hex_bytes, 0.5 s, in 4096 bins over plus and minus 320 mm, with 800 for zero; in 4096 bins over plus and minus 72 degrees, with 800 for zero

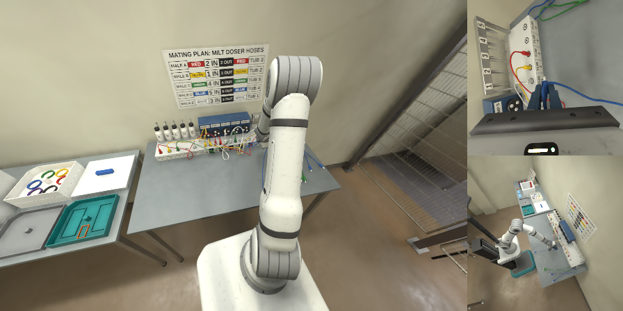R 185 608 683, 22 78 59, 14 57 -81, 14. Base. Head -17 47. Camera 747, 0 73 68, 100 0 0

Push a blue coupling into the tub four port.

95A74F87F7B3743C0CFF2800800800800800
